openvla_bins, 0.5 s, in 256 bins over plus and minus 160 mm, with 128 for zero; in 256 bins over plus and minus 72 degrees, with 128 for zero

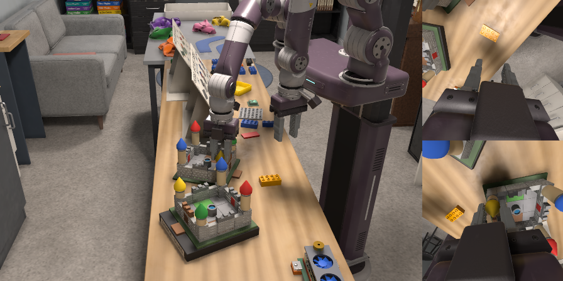R 29 47 1295, 0 88 48, -95 -15 27, 31. L 215 -18 1242, -1 88 48, 89 -22 40, 43. Base. Camera 770, 0 -88 -48

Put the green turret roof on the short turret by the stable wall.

129 130 129 128 128 128 0 128 128 128 128 128 128 116 128 128 128
